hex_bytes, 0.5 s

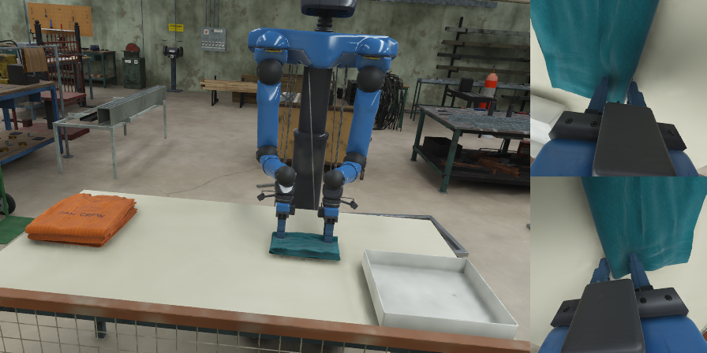R 105 714 1325, -2 98 -21, -7 -21 -97, 38. L 282 713 1310, -2 98 -21, 7 21 98, 37. Base. Camera 736, 2 35 94, 100 -6 0

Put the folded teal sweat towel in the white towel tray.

7FF8578018198037FFB7B7FF7AD803811800801BB2800800800
